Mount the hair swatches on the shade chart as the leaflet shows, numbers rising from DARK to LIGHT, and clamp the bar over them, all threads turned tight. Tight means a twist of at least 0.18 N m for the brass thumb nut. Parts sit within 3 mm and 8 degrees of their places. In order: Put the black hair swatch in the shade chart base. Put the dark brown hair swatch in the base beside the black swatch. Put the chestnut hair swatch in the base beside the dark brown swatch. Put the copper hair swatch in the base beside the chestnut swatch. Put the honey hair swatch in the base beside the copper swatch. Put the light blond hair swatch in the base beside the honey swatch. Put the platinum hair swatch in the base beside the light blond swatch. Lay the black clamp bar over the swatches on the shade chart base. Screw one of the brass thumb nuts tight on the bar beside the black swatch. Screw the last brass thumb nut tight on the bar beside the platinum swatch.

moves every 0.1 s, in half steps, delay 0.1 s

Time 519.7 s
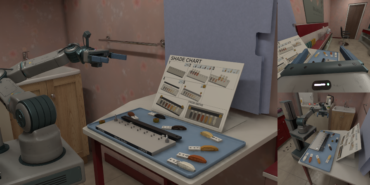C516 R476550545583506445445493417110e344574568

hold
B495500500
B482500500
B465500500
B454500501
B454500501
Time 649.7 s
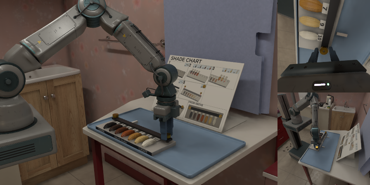C516 R521618501500600500536500593036e458502525

R498500501500378500500
R500500500502378499500e507482460
R500500500502378499500
R500500500502378499500
R500498500502378499500
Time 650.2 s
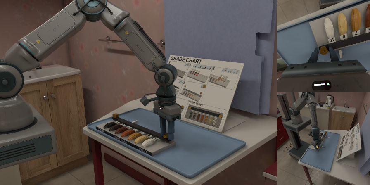C516 R521618501500600500435500576036e460497514

R500498500502386499500
R500500500500426500500
R500500500500470500482
hold
hold
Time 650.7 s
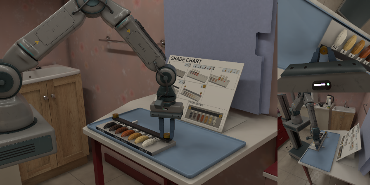C516 R521618501500600500405500531025e461496508

hold
R500500500500508500500
R500500500500546500490
R500500500500586500500e493510540
R500500500498610501500
R500500500498614501500
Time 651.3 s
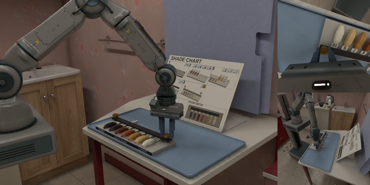C516 R521618501500600501424500565025e460497514

R500500500498614501500
R500500500498614501500
R500500500498614501500
R500500500498614501500
R500500500499614503500e493526546
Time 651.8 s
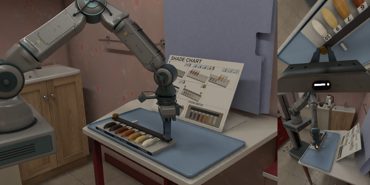C516 R521618501501600500514500599025e458501523

R500500500499614503500
R500500500498614501500
R500500500498614501500
R500500500498614501500e493530540
R500500500499614503500
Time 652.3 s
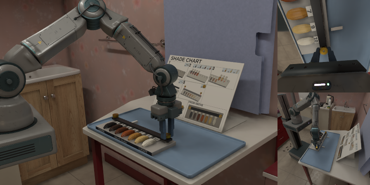C516 R521618501501600500591499541025e457507533

R500500500499614503500
R500502500499614503500
R500502500498616501500e495532531
R500502500498616501500
R500502500500614500500e494534529
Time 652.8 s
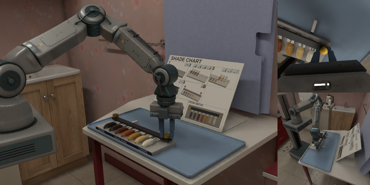C516 R520618501500600500584500445025e455515541

R500500500500608500500
R500500500501570502500
R500500500501530502500
hold
R500500500500502500500
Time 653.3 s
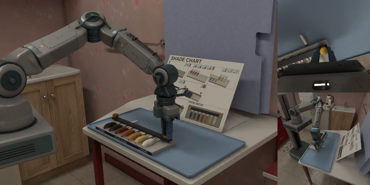C516 R520618501500600500538500407025e455518544

R500500500500506500500
R500500500500526500500
R500500500500546500500
R500500500500538500500
R500500500500518500500
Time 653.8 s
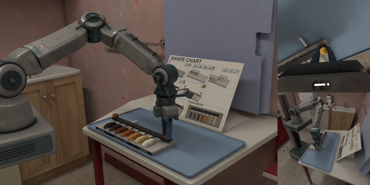C516 R520618501500600500519500402025e454519545

hold
hold
R500500500500504500513
hold
hold
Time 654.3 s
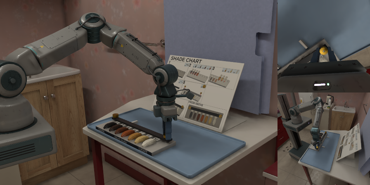C516 R521618501500600500516500401038e454519545

hold
R500496500
R500490500
R500476500
R500462500e490486503
R498448501501500497522
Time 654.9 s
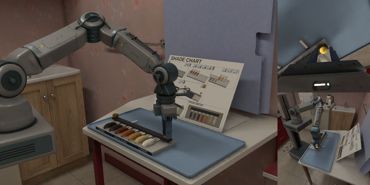C516 R521615501500600500515500401038e453517545

R496436499501500491500
R491430499502500485500
R487432498502500479500
R487440498502500472500
R485448498503500470500e442440503
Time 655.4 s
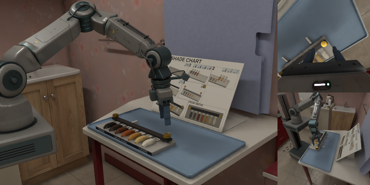C516 R519599501513599502515500401060e443503546

R484458496503500468500e445444498
R484468496503500470500e450448493
R487476498504500472500e459454490
R489486499504500478500e470466490
R493494498500500487500
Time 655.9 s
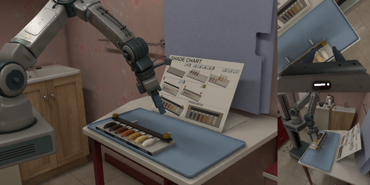C516 R515590501538592505515499401060e431491544

R497498499500500494500
hold
hold
R500500500
hold
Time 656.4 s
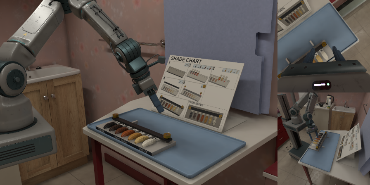C516 R514590501542590505515499401060e430490543

hold
hold
hold
hold
hold
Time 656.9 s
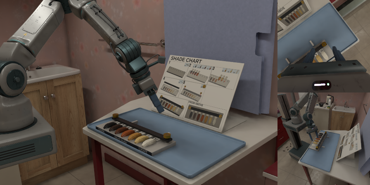C516 R514590501542590505515499401060e430490543

hold
hold
hold
hold
hold
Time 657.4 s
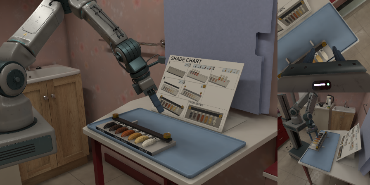C516 R514590501542590505515499401060e430490543

done
